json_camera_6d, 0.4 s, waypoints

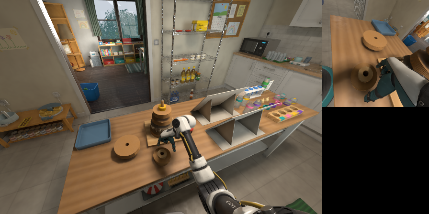R 32 244 716, -2 92 39, -91 -18 38, 62, tips 15 -6 125, 15 99 125, 6 43 74, -10 40 66, -22 39 60. Base. Head -20 36. Camera 706, 0 -80 -60
{"arm": {"position": [0.032, 0.244, 0.716], "rotation": [-0.422, 0.344, -0.839, -0.906, -0.184, 0.380], "gripper": 0.062, "thumb": [0.015, -0.006, 0.125], "index": [0.015, 0.099, 0.125], "middle": [0.006, 0.043, 0.074], "ring": [-0.010, 0.040, 0.066], "little": [-0.022, 0.039, 0.060]}, "base": [0.000, 0.000, 0.000], "head": [-0.350, 0.627]}

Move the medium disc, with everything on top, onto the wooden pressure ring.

{"arm": {"position": [0.064, 0.226, 0.725], "rotation": [-0.710, 0.016, -0.704, -0.695, -0.172, 0.698], "gripper": 0.052, "thumb": [0.015, 0.001, 0.125], "index": [0.015, 0.092, 0.126], "middle": [0.006, 0.043, 0.073], "ring": [-0.010, 0.041, 0.066], "little": [-0.021, 0.039, 0.059]}, "base": [0.000, 0.000, 0.000], "head": [-0.350, 0.627]}
